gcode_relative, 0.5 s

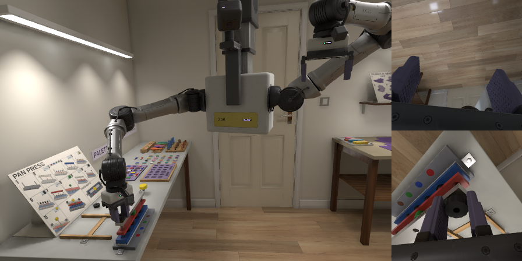R 570 -282 903, 0 0 -100, 98 -20 0, 29. L 341 336 1347, 0 0 -100, 0 -100 0, 94. Base. Camera 1069 288 1333, -88 -44 -19, -44 90 -5

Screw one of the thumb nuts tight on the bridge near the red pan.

T1 G91 G1 X-0.6 Y0.0 Z-0.2 A-0.1 B0.0 C-60.0 S21.2
